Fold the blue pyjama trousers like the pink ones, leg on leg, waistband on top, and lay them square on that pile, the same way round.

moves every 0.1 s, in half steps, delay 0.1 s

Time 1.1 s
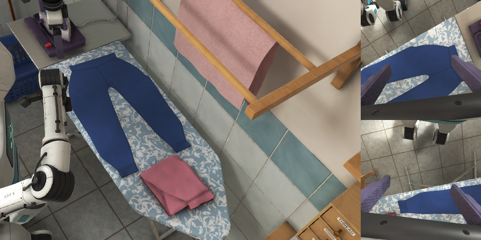C554 R438787428500600500472500596128e451732355 L422771516500600500473500596128e351727525

hold
R511508494500502500500 L507510498500498500500
R526520486500504500500 L518528498500496500500
R543530480500506500500 L531544499500494500500
R553536475500506500500 L537552498500494500500
R559540470500508500500 L541558497500492500500
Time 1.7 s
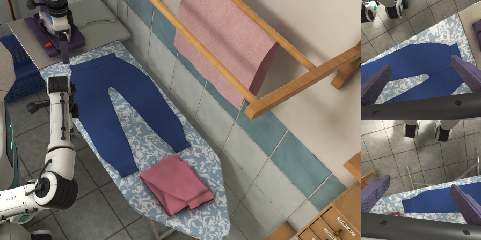C554 R446793424500600500476500597128e454736350 L428780515500600500469500595128e355727526

R565544467500508500500 L545564495500492500500e539514514
R569548466500510500500 L549568496500490500500e545520519
R571550464500510500500 L551572498499490499500e547518513
R572550463499510499500 L552572496500490497500e549522515
R573550464499510499500 L551572495501490499500e552522512
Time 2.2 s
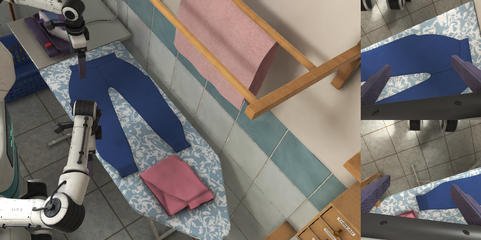C554 R465807414499600500485500599128e459746340 L442799514500600500460500592128e368732529

R572548465499510499500 L551572495501490499500e551524509
R569548466501510499500 L551568495500492497500e551528509
R565544467501508499500 L547564496499492499500e547526505
R559540470499508499500 L542558498499492499500e546530506
R553536475499508499500 L537552498501492499500e540530507
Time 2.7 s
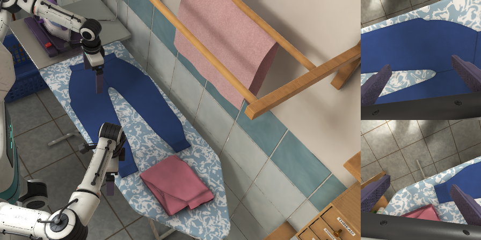C554 R484819405499600500494500600128e461755334 L455817513499600500453500588128e383739531

R544530478501506499500 L531544499501494499500
R530520484501504499500 L521528498500496497500
R512508492 L507512498
R500502500499500499500 L500502500
L499500501500500500500
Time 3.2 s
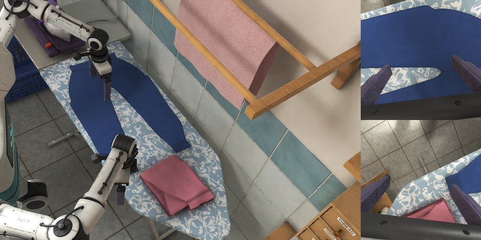C554 R491824402500600500497500600128e462758332 L459824513500600500450500586128e388742531

hold
L500500500 B505500504
R500498500 B516500515
B531501530
R504502504 B544502543
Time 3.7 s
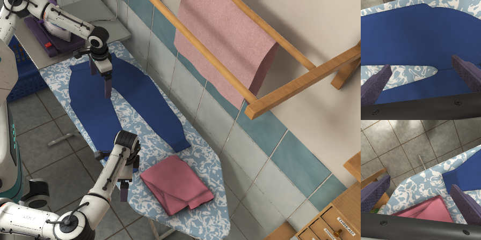C554 R497824410500600500492500600128e472757339 L461824519500600501446500584128e389742534

L501502504 B553502550
R500502503 B555502552
B553502550
B545502544
B533502533
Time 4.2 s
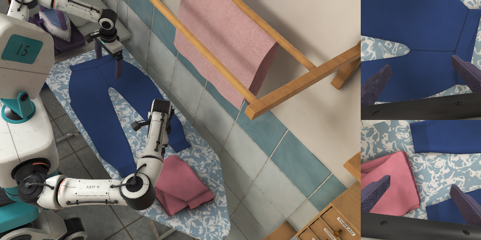C554 R522824446500600500474500596128e510757372 L465824546500600500431500572128e391742547

B518501518
L498498497
R500498496 L500498496
hold
hold
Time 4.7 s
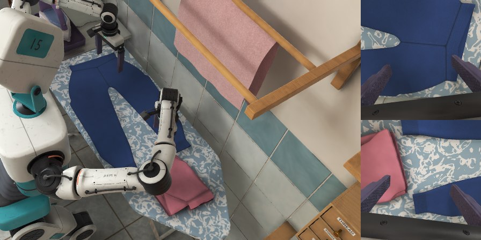C554 R525824452500600500471500596128e515757377 L465824550500600500429500570128e391742549

hold
hold
hold
E493503
E470513
E439526
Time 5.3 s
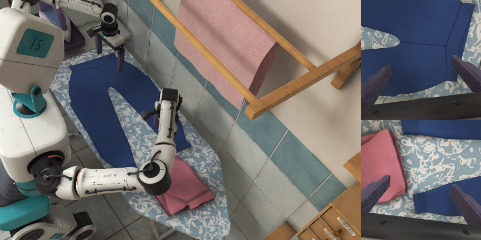C554 R525824452500600500471500596128e516757377 L465824550500600500429500570128e391742549

E413538
E405541
E419535
E449522
hold
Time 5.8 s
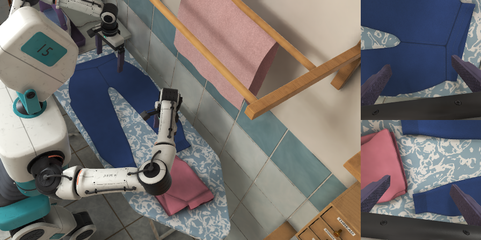C554 R525824452500600500471500596128e516757377 L465824550500600500429500570128e391742549

hold
hold
hold
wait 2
R512500516500502500486 L511502509504496497486
R524502531500502500468 L524504518505494496467
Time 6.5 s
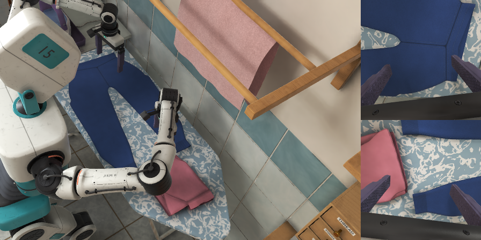C554 R525824452500600500471500596128e516758379 L466824550500600501428500570128e392742549

R530506540500504500500 L531508526506492494500
R536510543500504500460 L535512528508490493460
R537512545500504500460 L536516529509490491463
R538516546501504498463 L538520530509490491469
R537522545501504498500 L537524532508490493500e525520505
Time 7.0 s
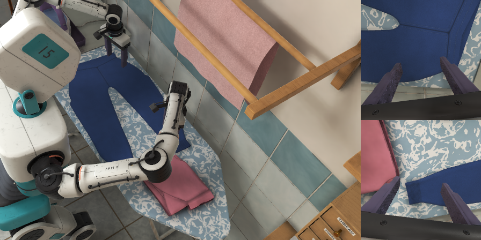C554 R534826464499600499474500597070e516761393 L475827558506599508422500563066e398743548

R536524543501504498489 L538526530508492493489e525528509
R536526538501504498500 L535530528507492492500e524526506
R533530535501504498492 L532530525506494494492
R527538529 L529534523505494496500
R523542524501502498496 L525536521505496496496
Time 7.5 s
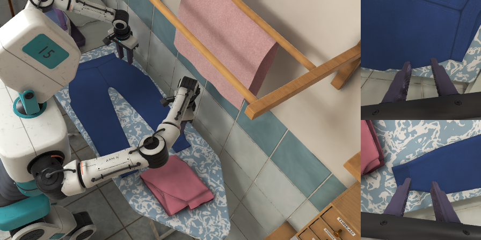C554 R544834475499600499478500598042e514767407 L484835566510598515418500557042e406749549

R519542520 L520536518504496497500
R515534515501502498500e495518522 L516530513
R510520508e496506511 L508516507
L502504501501500498500
hold
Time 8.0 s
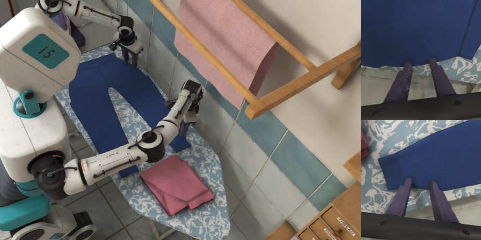C554 R548843478500600500480500598038e512772412 L488843569511598517416500555038e410753549

hold
R500502500
R500506500 L500506500
R500510500 L502512501503500499500
R499510502 L501514503
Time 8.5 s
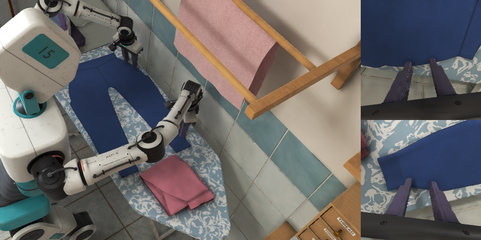C554 R548843478500600500480500598038e512772412 L488843569512598517416500555038e410753549

L500508500
hold
R500502500 L500502500
R500504500 L502504501
R500504500
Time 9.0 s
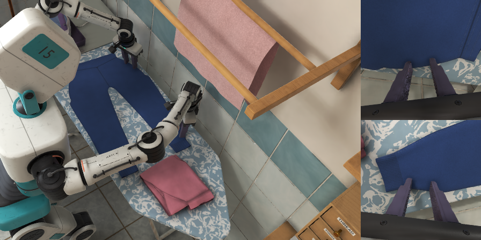C554 R547845479500600500480500598038e512773412 L488845569512598518416500555038e410753549

R501502498 L500502500
R501504498 L500504500
hold
hold
hold
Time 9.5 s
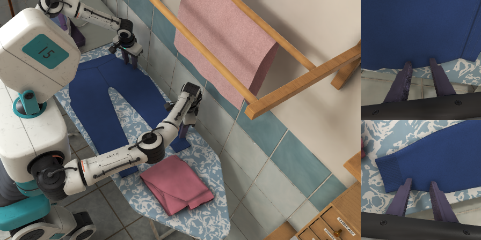C554 R547845478500600500479500598038e513773412 L488845569512598518416500555038e410753549

hold
R502504501 L501504503
L501506503
R499504502
R499504502
R500506500
R500506500 L501508503
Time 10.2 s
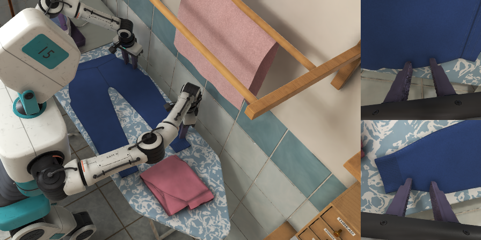C554 R547846478500600500480500598038e513773412 L488845569512598518416500555038e410754549

hold
R500508500
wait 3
R501508503499500502494 L502506501500500500495
R500508504 L503508499
R499508506500500500490 L505508498500500500490
R498508508 L508508498
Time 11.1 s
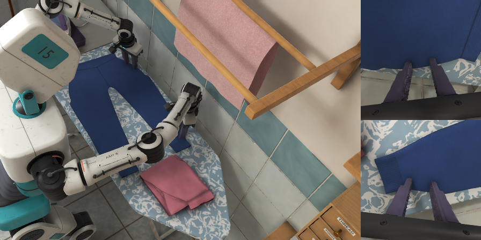C554 R547846479500600500480500598038e512774413 L489845569512598518416500555037e411754549

R499508511502500501490 L506508497499500502494
R501508507500500500494 L506508497
R498508508500500500490 L506508497500500500495
R499510506 L506508497
R499510506499500502494 L506508497500500500495
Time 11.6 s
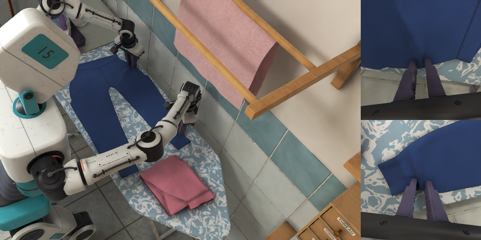C554 R547846480501600500480500598019e512774414 L490845569511598518416500555018e412754549

R497510510 L509510496
R498510508500500500496 L506510497498500499496
R498510508 L506510497
R499510506502500501495 L506510497500500500495
R498510508 L506510497500500500495
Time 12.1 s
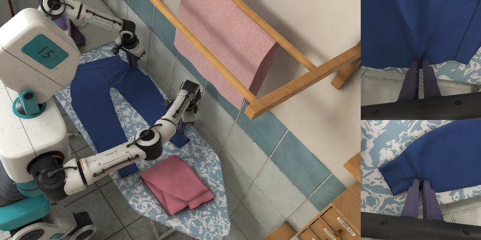C554 R547846482501600500480500598003e511774416 L491845568512598518416500555004e413756549

hold
R500512504
hold
R500510504500500500490 L503508499497500501490
hold
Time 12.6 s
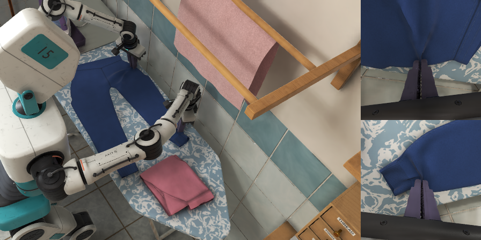C554 R547846482500600500480500598003e511774416 L492845568511598518416500555004e413756549

L503510499
hold
L503510499500500500500
hold
hold
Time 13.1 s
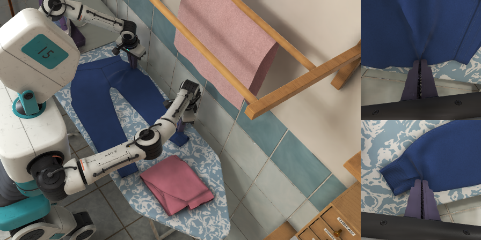C554 R547846482501600500480500598003e511774416 L492845568511598518416499555003e413756549

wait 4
R494500499500498500500 L496498495498502499500e485506510
R487488495500496500500 L490486490498504499500e477500512
R483474490500496500500 L483474489500504500500
R480464487500496500500 L480466487500504500500
R479462484500496500500 L476464485497506501500
